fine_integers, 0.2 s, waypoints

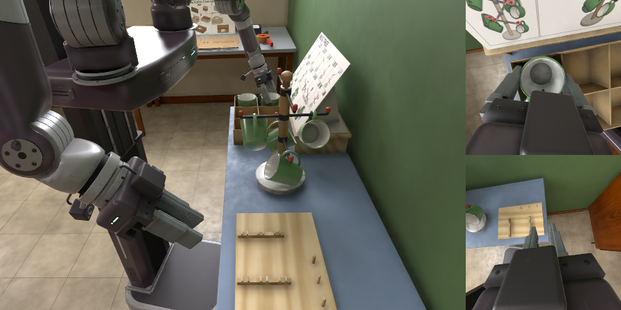R 311 -438 353, 68 17 -71, 25 -97 1, 26. L 315 590 93, 40 -7 -91, -16 -99 1, 86. Base. Camera 446 -699 686, -20 79 -58, 97 22 -4
31143,-43786,35285,-28023,-3667,-11476,2611,31455,59037,9302,30250,-2473,6414,8580,0,0,0

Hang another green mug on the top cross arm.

31142,-43755,35296,-28036,-3699,-11432,2611,31515,59106,11892,30246,-2429,6392,6000,20,32,6
